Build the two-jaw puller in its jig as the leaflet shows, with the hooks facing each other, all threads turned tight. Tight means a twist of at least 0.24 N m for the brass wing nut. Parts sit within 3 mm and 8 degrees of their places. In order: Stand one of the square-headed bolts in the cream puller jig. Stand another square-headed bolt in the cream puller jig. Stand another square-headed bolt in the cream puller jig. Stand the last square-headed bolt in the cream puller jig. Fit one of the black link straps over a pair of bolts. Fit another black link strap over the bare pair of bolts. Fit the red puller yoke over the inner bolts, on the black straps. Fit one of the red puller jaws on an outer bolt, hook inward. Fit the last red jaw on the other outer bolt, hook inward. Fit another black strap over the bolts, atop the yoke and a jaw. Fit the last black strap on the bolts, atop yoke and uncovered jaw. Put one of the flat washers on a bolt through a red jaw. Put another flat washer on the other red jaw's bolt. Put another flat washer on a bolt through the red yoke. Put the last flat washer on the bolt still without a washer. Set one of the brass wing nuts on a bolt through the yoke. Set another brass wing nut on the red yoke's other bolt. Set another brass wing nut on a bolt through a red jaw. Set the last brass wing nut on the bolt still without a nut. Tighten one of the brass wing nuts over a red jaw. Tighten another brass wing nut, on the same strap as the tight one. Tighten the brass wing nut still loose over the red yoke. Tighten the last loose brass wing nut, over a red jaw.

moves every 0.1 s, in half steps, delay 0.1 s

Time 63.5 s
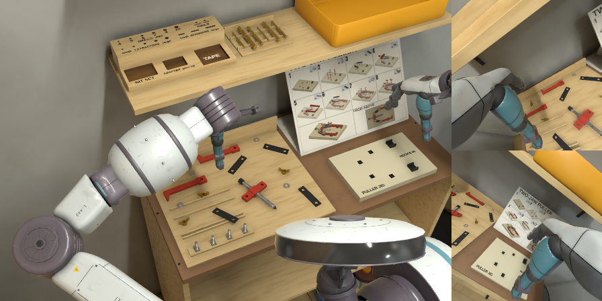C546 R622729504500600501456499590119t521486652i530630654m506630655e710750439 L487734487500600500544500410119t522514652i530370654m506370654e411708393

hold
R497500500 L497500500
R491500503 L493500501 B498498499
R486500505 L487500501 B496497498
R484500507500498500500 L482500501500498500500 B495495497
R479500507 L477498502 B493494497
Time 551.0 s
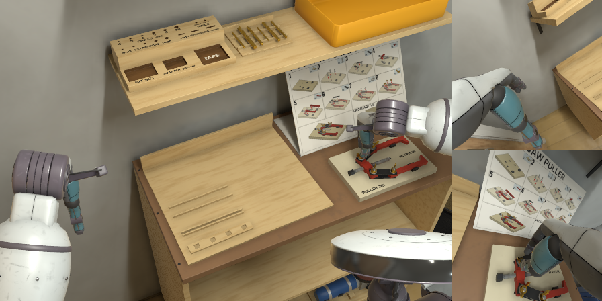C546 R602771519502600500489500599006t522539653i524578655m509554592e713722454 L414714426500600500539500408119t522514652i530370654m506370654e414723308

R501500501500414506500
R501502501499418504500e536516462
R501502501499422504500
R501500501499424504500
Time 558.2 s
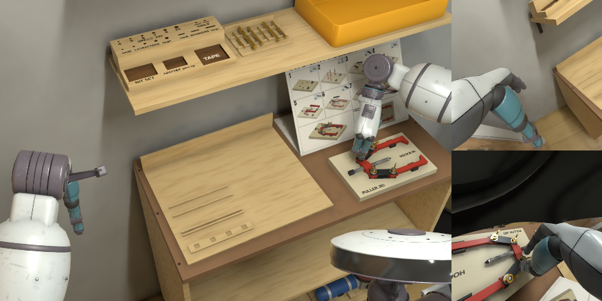C546 R602775519499600500456500410006t522539654i524577654m509554592e691726472 L414714426500600500539500408119t522514652i530370654m506370654e414723308

R497502500500570497500e554498464
R501500499500598500500
R504498499501606501500
R504500499501602501500e585506432
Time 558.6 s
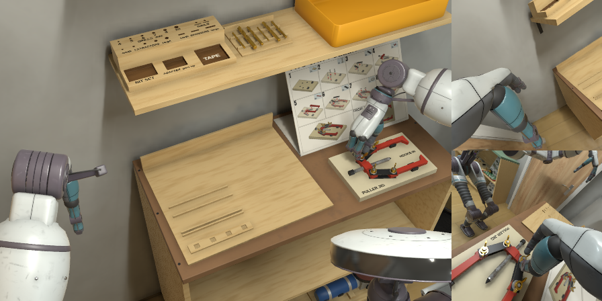C546 R602776519502600500408501462007t521539654i524578654m509554592e705727462 L414714426500600500539500408119t522514652i530370654m506370654e414723307

R501498499503598503500i500500501
R500498500503592503500
R500496500503584503500t501500499e549500447
R501498499503578503500t501501499
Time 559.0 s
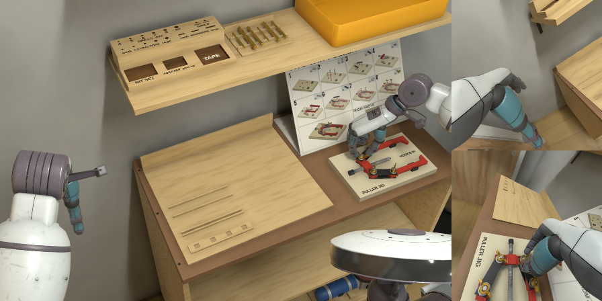C546 R602776519501600499403502526007t521538653i524578655m509554592e717727450 L414714426500600500539500408119t522514652i530370654m506370654e414723307

R501498499503576503500
R500500500501576501500
R499500499501574501500i499499499e509492486
R499500499503574500500i499498499
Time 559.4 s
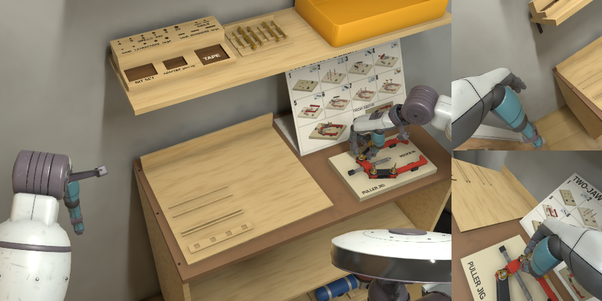C546 R602776519500600499431501573007t521538653i523578655m509554592e721727446 L414714426500600500539500408119t522514652i530370654m506370654e414723307

R499498499503578500500t502501500
R500498500501580499500
R500500500501584499500
R497500500503590497500t502501500
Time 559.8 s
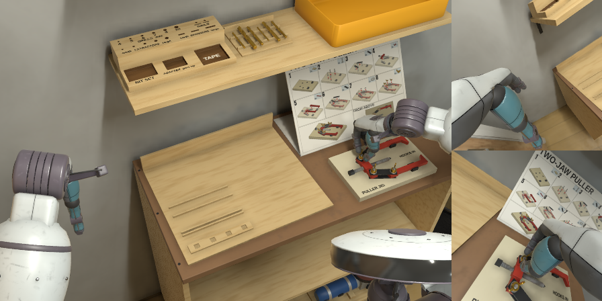C546 R602776519499600499485501599007t521538653i523577655m509554592e717725450 L414714426500600500539500408119t522514652i530370654m506370654e414723308

R497498500501596496500
R497498500501602496500e413468574
R496500501501606496500t502502501
R496498501500608494500e397468572
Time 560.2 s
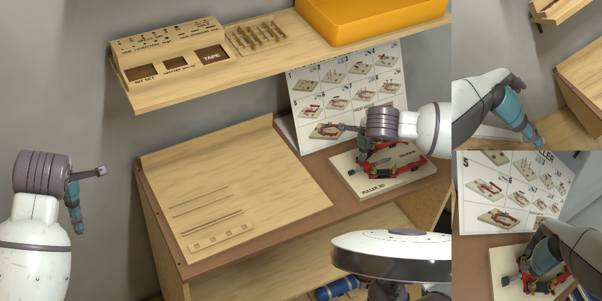C546 R602776519498600500557501582007t521538654i524577655m509554592e701720464 L414714426500600500539500408119t522514652i530370654m506370654e414723308

R497500500500580494500i499500500e420468550
R499498501500538494500i500501500
Rt502502499
hold
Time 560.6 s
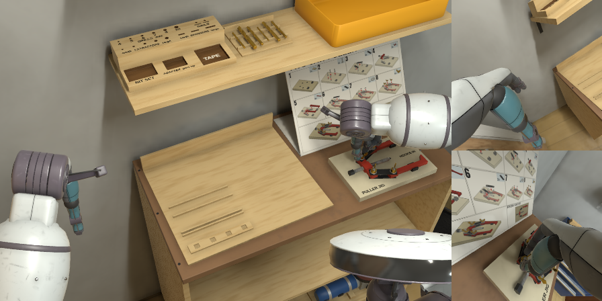C546 R602776519499600500577500564007t521539654i524577655m509554592e691716470 L414714426500600500539500408119t522514652i530370654m506370654e414723308

hold
R499498501500490500500
R499492501500474500500
R501484501500464500500
